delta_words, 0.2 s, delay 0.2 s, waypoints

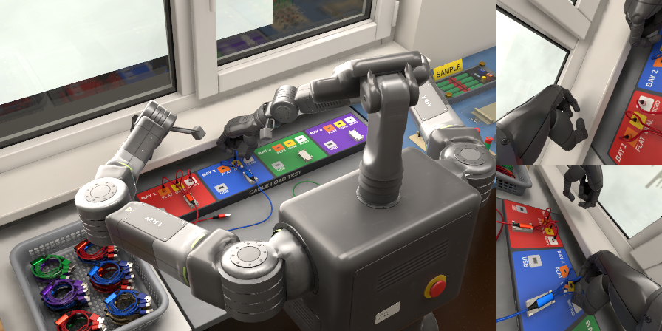R -29 1105 1277, -11 99 1, -95 -11 30, 3, tips 18 34 106, 18 60 108, 6 44 75, -10 40 66, -21 39 59. L -243 1041 1221, -30 95 5, 3 6 -100, 5, tips 17 -32 106, 18 -61 108, 7 -43 74, -10 -40 66, -21 -39 59. Base. Camera 1160, 0 67 75, 100 0 0

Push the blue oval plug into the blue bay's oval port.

R left 3 down 2 near 2 tipaway 0 close 2t500502500i501495500m500500500r500501499l501500500 L near 1 close 1t501500500i500500500m500500500r500500499l500500500 B500500500
